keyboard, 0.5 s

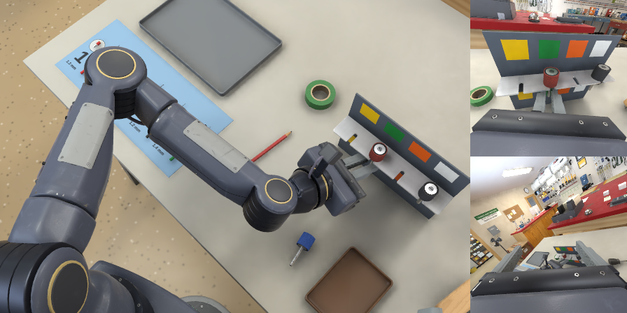R 201 454 30, 10 7 99, 90 42 -12, 110. L 202 764 333, 80 38 46, 49 1 -87, 10. Camera 1623, -4 91 42, 100 4 0

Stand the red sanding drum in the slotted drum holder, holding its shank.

L> a9 r1 s5 z5
